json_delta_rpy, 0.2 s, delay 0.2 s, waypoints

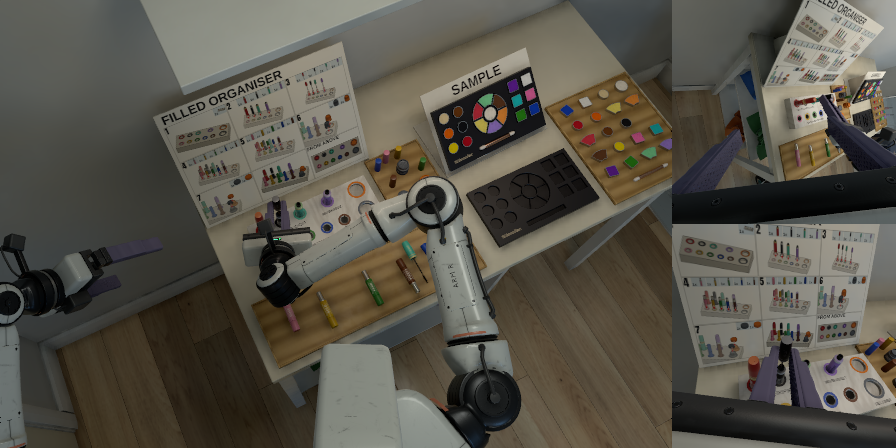R 585 -227 134, 70 -44 -57, -53 -85 0, 16. L 607 65 262, 9 -67 -74, -21 -74 64, 128. Base. Camera 105 -12 1284, 30 -23 -92, -62 -78 -1

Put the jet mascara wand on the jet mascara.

{"right": {"position": {"x": -0.1, "y": -0.2, "z": -7.4}, "rotation": {"roll": 0.2, "pitch": 0.5, "yaw": -0.2}, "grip": 0.00}, "left": {"position": {"x": -0.4, "y": -0.8, "z": 0.4}}}
